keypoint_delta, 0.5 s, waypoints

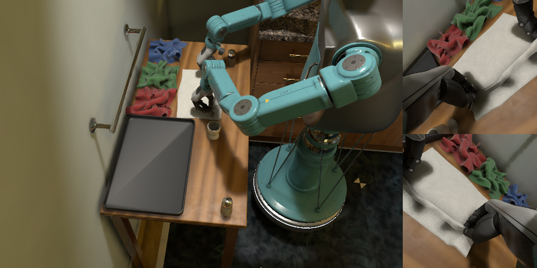R 49 1074 1119, 43 90 -4, -90 43 8, 0, tips 15 43 122, 20 55 124, 4 53 123. L 31 1076 921, 42 91 -4, 90 -42 -9, 0, tips 16 -43 123, 22 -56 126, 4 -51 123. Base. Camera 1107, 0 81 59, 100 0 0

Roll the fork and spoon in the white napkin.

R500500500499500501499500501t502514494i499490496m500498499 L499500500500500500500500500t501485494i498515494m500501499
